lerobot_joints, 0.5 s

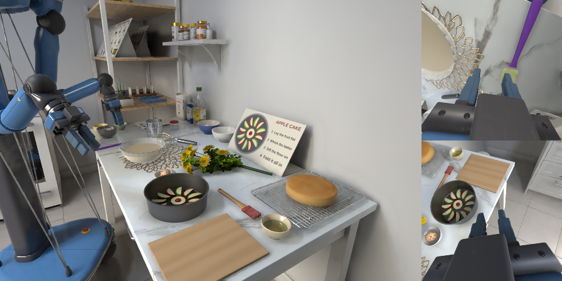R joints 26 -6 129 0 -76 0, 481 -409 252, 65 -31 -70, -43 -90 0, 25. L joints 3 -22 134 0 -101 -142, 330 227 147, 19 1 -98, -64 76 -12, 42. Torso joints 729. Base. Camera 816 -1052 502, 0 94 -34, 100 0 0
{"right_j1.pos": 25.9, "right_j2.pos": -6.3, "right_j3.pos": 128.7, "right_j4.pos": 0.2, "right_j5.pos": -76.5, "right_j6.pos": -0.2, "right_grip.pos": 27, "left_j1.pos": 2.7, "left_j2.pos": -22.0, "left_j3.pos": 133.7, "left_j4.pos": 0.1, "left_j5.pos": -100.6, "left_j6.pos": -141.7, "left_grip.pos": 45, "t1.pos": 729.2, "forward.pos": 0.0, "left.pos": 0.0, "turn_left.pos": 0.0}

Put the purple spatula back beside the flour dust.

{"done": true}
